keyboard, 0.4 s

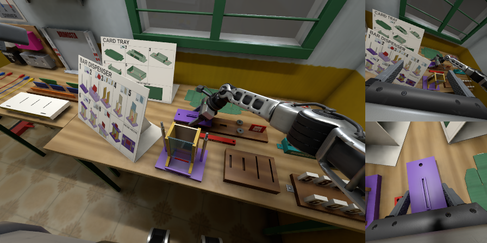R 52 491 457, -58 80 15, 24 0 97, 75. L -278 78 238, 50 50 71, 87 -24 -44, 110. Base. Camera 524, 0 75 66, 100 0 0

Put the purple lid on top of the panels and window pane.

R> r14 s1 x10
